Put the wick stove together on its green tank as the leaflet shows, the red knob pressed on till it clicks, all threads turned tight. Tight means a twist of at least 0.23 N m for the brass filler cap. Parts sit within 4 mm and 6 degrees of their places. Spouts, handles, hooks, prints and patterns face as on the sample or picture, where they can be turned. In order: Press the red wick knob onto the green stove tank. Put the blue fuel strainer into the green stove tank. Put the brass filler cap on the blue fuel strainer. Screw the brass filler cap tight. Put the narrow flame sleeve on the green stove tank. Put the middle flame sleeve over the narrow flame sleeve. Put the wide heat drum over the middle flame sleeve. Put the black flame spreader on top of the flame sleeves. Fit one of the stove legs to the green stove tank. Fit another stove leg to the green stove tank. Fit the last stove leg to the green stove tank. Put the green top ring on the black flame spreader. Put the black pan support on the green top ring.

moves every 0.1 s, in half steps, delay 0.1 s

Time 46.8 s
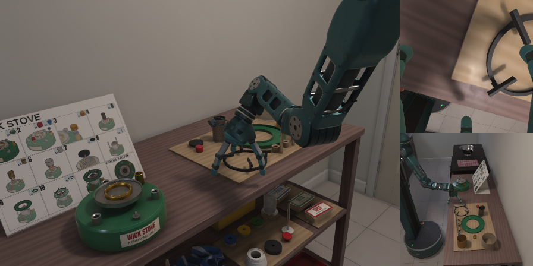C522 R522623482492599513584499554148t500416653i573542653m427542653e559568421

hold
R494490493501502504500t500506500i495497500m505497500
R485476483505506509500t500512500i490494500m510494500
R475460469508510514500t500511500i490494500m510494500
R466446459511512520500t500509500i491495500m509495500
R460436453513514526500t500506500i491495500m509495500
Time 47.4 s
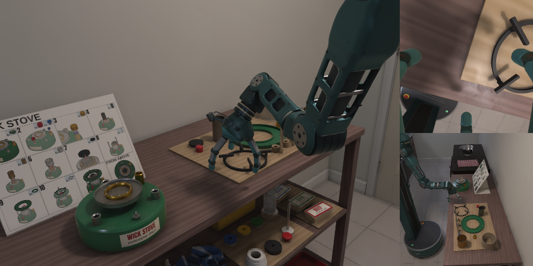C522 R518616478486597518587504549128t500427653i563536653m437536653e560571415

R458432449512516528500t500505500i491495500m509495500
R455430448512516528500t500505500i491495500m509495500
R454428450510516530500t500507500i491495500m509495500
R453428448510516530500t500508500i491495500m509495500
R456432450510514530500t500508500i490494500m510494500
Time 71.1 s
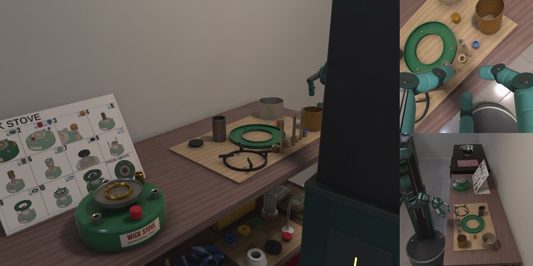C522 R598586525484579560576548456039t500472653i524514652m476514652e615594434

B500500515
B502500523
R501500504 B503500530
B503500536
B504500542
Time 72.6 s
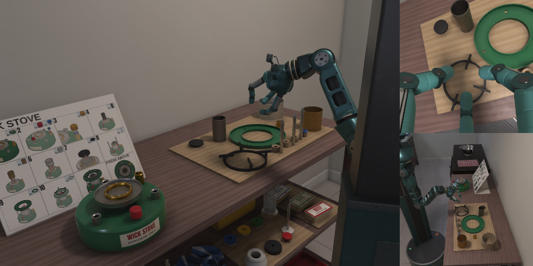C522 R542586513457579544588548500039t500472653i524514652m476514652e603594444

B508500586
B508500587
B508500587
B508500586
B508500584
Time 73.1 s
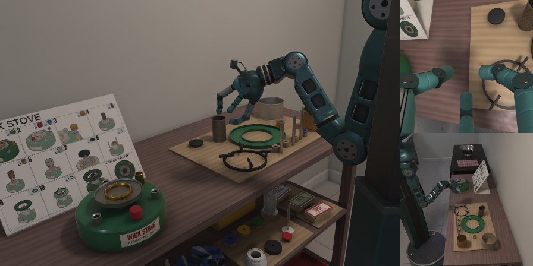C522 R515586493445579528583548527039t500472653i524514652m476514652e594594447

B508500582
B508500579
B507500575
B507500571
B506500567
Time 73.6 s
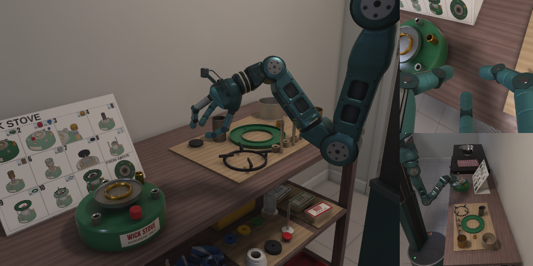C522 R496586468439579511572548550039t500472653i524514652m476514652e585594447

B506500562
B505500556
B505500549
R501500502 B504500542
B504500536
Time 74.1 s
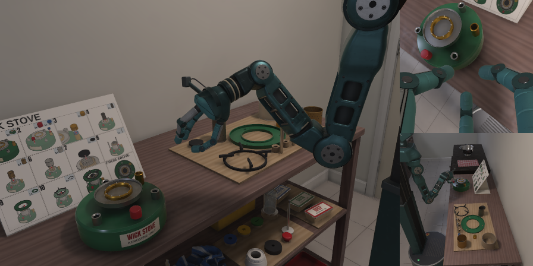C522 R487586446438579497559548565039t500472653i524514652m476514652e579594445

B503500529
B503500522
B502500514
R501500502 B501500506
hold
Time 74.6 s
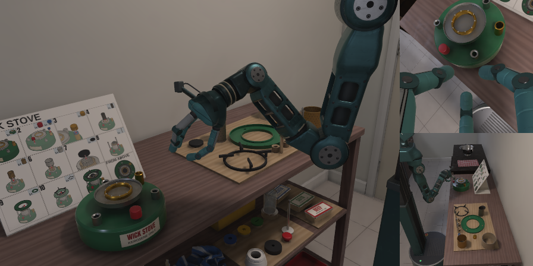C522 R485586436439579491552548571039t500472653i524514652m476514652e576594444

hold
hold
hold
R501500520500506500500t500501500i499500500m501499500
R503500541499510498500t500503499i497498499m504498499
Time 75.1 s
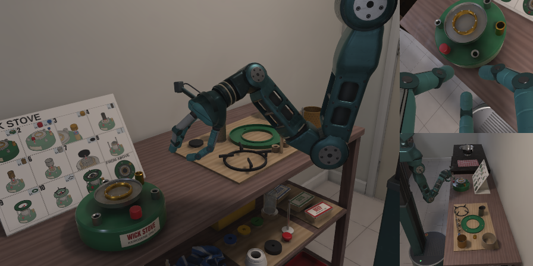C522 R485586436439579491552548571039t500472653i524514652m476514652e576594444

R505500565501516498500t500513495i485491493m515491493
R507498581501522498500t500502499i498499499m502499499
R508498591501526498500t500510497i488493495m512493495
R507500595501526498500t500495503i506504504m494504504
R508500599502526499500
